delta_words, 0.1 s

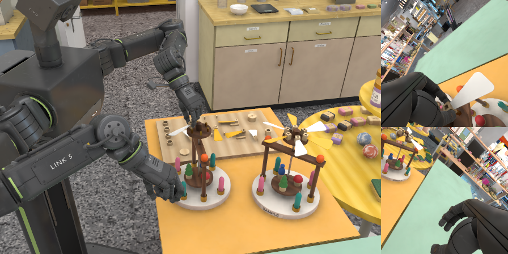R -64 575 587, 0 100 0, 100 0 -9, 30, tips 12 18 104, 20 61 105, 6 60 105, -8 34 55, -18 33 50. L -1 621 952, 10 99 4, -64 3 77, 3, tips 14 -28 104, 15 -49 105, 5 -38 52, -8 -36 47, -19 -35 43. Base. Camera 909, 0 56 83, 100 1 0

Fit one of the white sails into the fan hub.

R right 0 open 1t500500500i500499500m500500500r500500499l501500499 L down 1 ccw 1 close 3t503485494i501516493m500500500r500500500l500500500 B500500500
